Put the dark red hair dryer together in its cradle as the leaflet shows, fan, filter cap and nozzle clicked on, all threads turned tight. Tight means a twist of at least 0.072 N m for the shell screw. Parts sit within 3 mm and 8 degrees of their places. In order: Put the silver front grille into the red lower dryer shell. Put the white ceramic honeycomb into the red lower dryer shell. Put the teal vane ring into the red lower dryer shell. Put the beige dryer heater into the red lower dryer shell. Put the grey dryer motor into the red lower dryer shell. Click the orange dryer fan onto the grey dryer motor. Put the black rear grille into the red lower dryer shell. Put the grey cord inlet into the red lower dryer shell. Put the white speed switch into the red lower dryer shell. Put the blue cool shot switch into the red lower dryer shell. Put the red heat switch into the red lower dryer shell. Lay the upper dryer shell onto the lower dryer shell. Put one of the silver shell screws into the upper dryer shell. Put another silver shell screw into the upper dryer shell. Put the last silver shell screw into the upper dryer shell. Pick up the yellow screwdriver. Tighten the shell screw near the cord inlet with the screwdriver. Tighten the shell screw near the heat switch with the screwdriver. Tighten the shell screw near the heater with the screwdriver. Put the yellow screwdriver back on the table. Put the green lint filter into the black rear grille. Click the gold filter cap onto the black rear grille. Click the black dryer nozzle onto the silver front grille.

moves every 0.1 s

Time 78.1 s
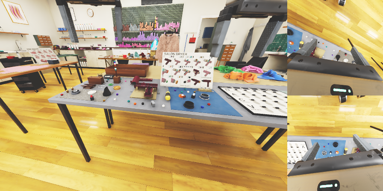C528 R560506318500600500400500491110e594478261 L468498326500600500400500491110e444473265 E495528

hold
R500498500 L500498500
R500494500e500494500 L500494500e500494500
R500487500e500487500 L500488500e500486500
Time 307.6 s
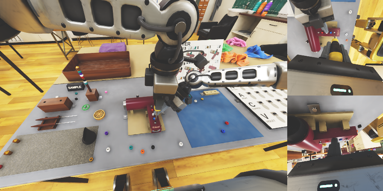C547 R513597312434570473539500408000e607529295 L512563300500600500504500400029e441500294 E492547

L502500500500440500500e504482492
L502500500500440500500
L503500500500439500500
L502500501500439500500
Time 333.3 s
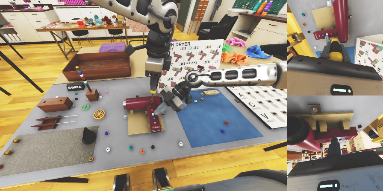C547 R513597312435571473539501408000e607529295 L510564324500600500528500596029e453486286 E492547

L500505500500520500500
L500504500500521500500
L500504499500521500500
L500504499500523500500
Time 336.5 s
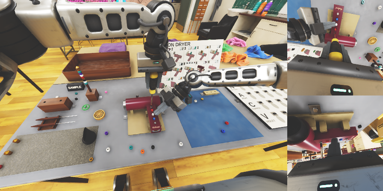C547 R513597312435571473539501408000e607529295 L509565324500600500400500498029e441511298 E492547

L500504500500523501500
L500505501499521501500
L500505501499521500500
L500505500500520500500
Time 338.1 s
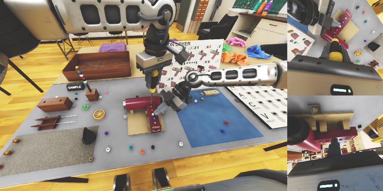C547 R513596312435571473539500408000e607529295 L508562323500600500423500436029e441506297 E492547

L500500498500439500500
L500500498500439500500
L501500499500440500500e503486495
L501500499500439500500
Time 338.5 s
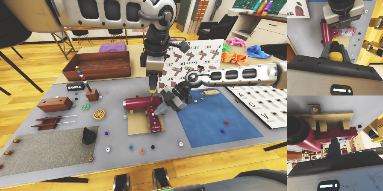C547 R513597312435571473539500408000e607529295 L509563323500600500501500400029e442502295 E492547

L501500499500439500500
L501500499500439500500
L502500500500439500500
L502499501500439500500
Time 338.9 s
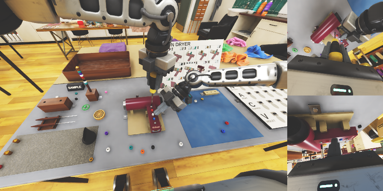C547 R513597312435571473539500408000e607529295 L509563322500600500579500439029e444497293 E492547

L501500501500439500500e507486493
L501500501500440500500
L502500501500440500500
L501499502500439500500
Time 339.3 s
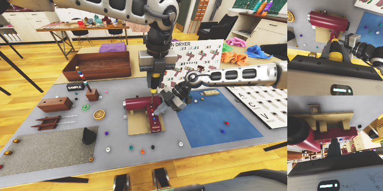C547 R513597312435571473539500408000e607529295 L510563323500600500597500523029e447492290 E492547

L500500502500439500500
L500500502500439500500
L500501502500439500500e512486489
L500503502500444500500
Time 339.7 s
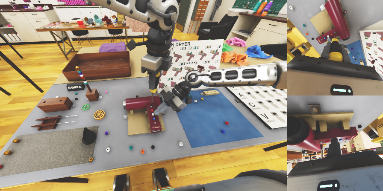C547 R513597312435571473539500408000e607529295 L510563323500600500544500590029e451487287 E492547

L500506501500464500500
L500509500500490500500
L500507499500523500500
L500506499500548500500
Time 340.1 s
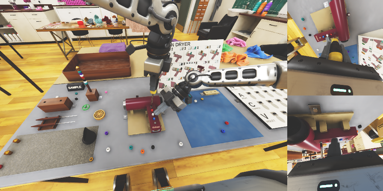C547 R513597312435571473539501408000e607529295 L510565323500600500545500589029e453486286 E492547

L499505499500559500500
L499505499500561500500
L499505499500562500500
L499505499500562500500
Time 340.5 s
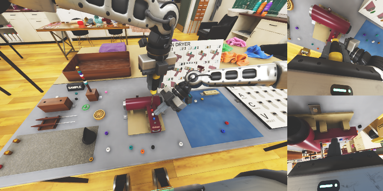C547 R513597312435571473539501408000e607529295 L510565323500600500598500522029e448492290 E492547

L498505499500562500500
L498505499500562500500e491513507
L498505500499562500500e492513506
L498505501499562500500e493515507
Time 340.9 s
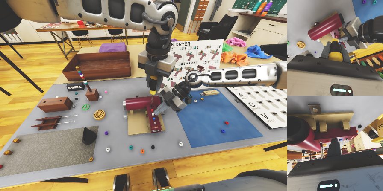C547 R513597312435571473539501408000e607529295 L509565322500600500579500438029e445496293 E492547

L497505501499562500500e492515507
L498505501500559500500e493514506
L498505501500545500500e495511504
L499505501500531500500
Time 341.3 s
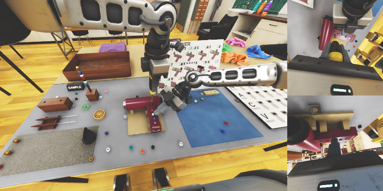C547 R513597312435571473539501408000e607529295 L509565323500600500518500402029e443501295 E492547

L499505501499523500500
L499505501499521500500
L499505500500521500500
L499505500500524500500
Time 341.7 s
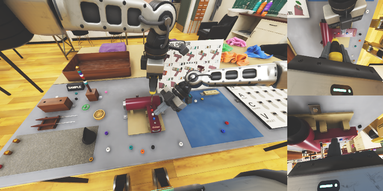C547 R513597312435571473539501408000e607529295 L509565323500600501487501401029e442503296 E492547

L499505501499538500500
L499505502499552500500
L499505502499560500500
L499505502500562500500e498509503
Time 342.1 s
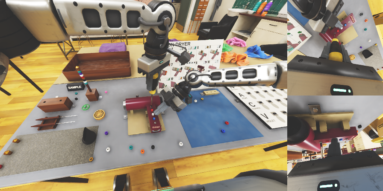C547 R513597312435571473539501408000e607529295 L508565323500600500423500436029e441507297 E492547

L500505502500562500500
L500505502500562500500
L501505502499562501500
L501505502499557501500
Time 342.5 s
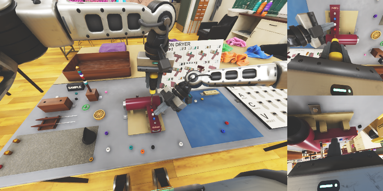C547 R513597312435571473539501408000e607529295 L509565324500600500402500518029e441510298 E492547

L500505501500537500500
L499505500500515500500
hold
hold
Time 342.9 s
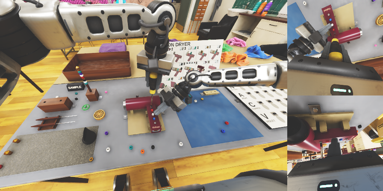C547 R513597312435571473539501408000e607529295 L509565324500600500408500539029e441511298 E492547

L499498500500502500500
L499493500500499500500
L499492500500478500500
L499496500500454500500
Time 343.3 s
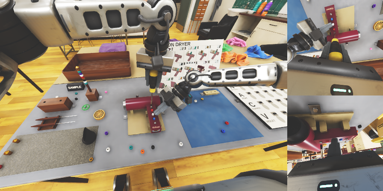C547 R513597312435571473539500408000e607529295 L509563324500600501402500519029e441510298 E492547

L499500499499442500500e500490497
L499500499500440500500
L499500499500440500500
L499500498500439500500
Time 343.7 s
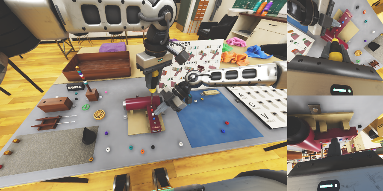C547 R513597312435571473539500408000e607529295 L508563323500600500423500436029e441506297 E492547

L499500499500439500500
L501500499500439500500
L501500499500439500500e503487495
L501500499500439499500
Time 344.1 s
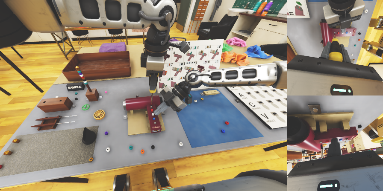C547 R513597312435571473539500408000e607529295 L509563323500600500502500400029e442502295 E492547

L501499499500439500500
L501500499500439500500
L502500500500439500500
L501500500500440500500e507485493
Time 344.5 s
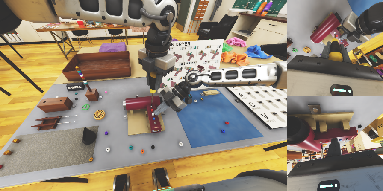C547 R513597312435571473539500408000e607529295 L509563322500600499579499439029e444497293 E492547

L501500501500440500500
L502500501500439500500
L501500501500439500500
L501499502500439500500
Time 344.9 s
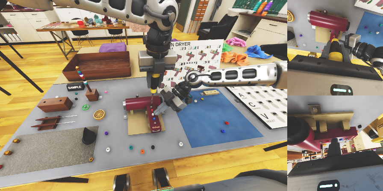C547 R513597312435571473539500408000e607529295 L510563323500600500597500523029e447491290 E492547

L501500502500439500500
L500500502500439500500
L499501502500440500500
L499503502500444500500e514488490
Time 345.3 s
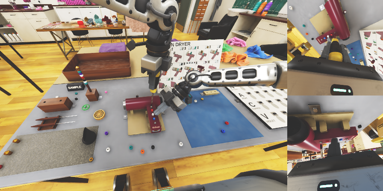C547 R513597312435571473539500408000e607529295 L510563323500600500544500590029e451486286 E492547

L500507501500464500500
L500509500500490500500
L500507499500522500500
L500506499500545500500
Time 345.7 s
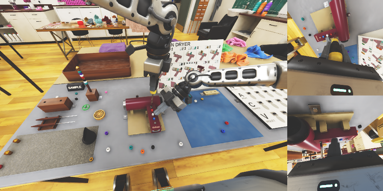C547 R513597312435571473539501408000e607529295 L510565323500600500545500590029e453486286 E492547

L500505499500543500500
L499505500500530500500
L499505500500523500500
L499504500500522500500
